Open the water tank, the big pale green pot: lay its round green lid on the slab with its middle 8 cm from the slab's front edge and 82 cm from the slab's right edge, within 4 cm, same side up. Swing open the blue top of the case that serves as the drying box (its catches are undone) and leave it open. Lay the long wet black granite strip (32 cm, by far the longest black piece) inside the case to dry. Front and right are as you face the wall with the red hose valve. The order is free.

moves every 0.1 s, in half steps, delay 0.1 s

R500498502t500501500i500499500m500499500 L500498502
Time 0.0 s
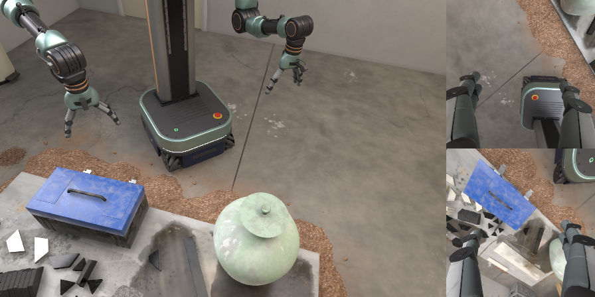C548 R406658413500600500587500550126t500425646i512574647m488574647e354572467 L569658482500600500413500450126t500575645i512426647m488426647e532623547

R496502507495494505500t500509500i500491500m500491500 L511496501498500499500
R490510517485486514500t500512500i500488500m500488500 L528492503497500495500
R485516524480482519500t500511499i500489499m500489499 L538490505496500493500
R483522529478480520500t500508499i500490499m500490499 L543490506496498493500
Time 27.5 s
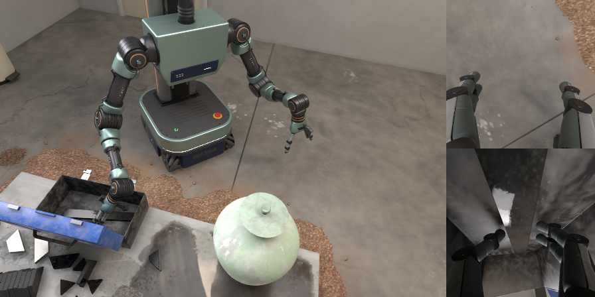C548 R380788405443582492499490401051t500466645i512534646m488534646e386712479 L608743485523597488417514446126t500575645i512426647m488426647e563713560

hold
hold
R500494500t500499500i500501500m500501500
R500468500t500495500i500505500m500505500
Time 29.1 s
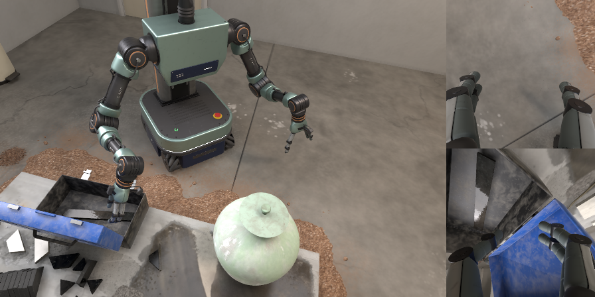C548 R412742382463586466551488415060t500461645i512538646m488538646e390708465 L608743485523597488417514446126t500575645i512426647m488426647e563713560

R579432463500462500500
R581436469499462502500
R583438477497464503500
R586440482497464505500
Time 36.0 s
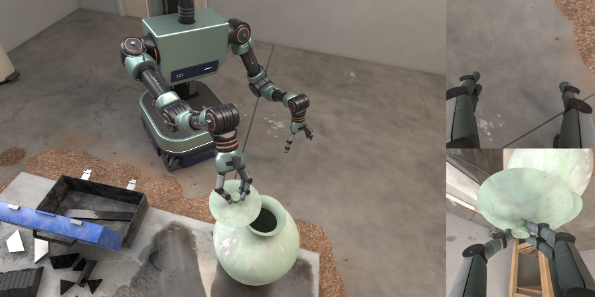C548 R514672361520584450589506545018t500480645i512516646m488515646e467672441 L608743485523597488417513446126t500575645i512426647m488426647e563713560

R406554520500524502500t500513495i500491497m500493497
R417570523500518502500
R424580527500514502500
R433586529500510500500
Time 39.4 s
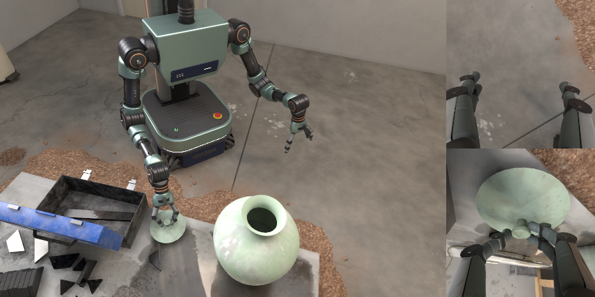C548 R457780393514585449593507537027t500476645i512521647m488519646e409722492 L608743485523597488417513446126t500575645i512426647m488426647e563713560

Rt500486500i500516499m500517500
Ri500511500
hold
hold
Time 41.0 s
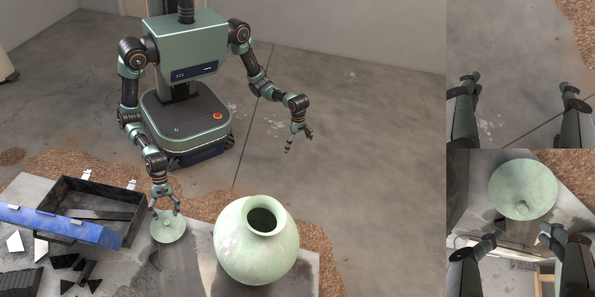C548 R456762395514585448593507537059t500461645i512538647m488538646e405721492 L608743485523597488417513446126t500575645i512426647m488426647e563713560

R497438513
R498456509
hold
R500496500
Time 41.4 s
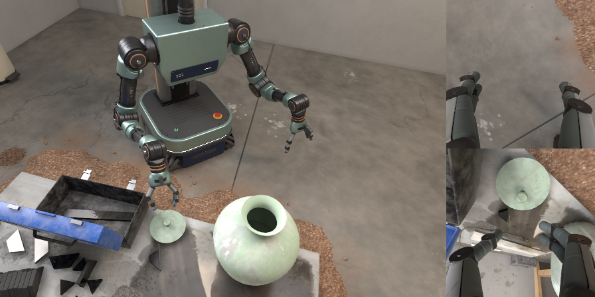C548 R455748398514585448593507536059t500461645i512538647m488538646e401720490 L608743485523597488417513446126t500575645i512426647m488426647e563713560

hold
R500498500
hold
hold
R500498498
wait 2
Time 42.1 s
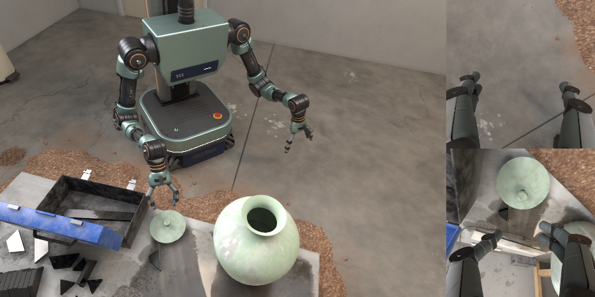C548 R455748397514585449593507536059t500461645i512538647m488538646e402720489 L608743485523597488417513446126t500575645i512426647m488426647e563713560

hold
hold
hold
hold
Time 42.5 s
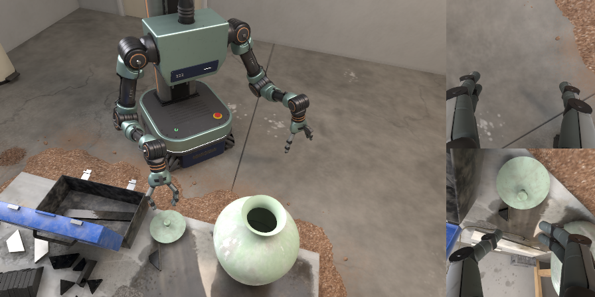C548 R455748397514585449593507536059t500461645i512538647m488538646e402720489 L608743485523597488417513446126t500575645i512426647m488426647e563713560

hold
hold
hold
hold
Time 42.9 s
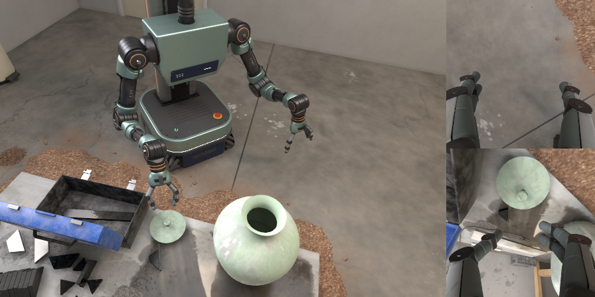C548 R455748397514585449593507536059t500461645i512538647m488538646e401720489 L608743485523597488417513446126t500575645i512426647m488426647e563713560

done
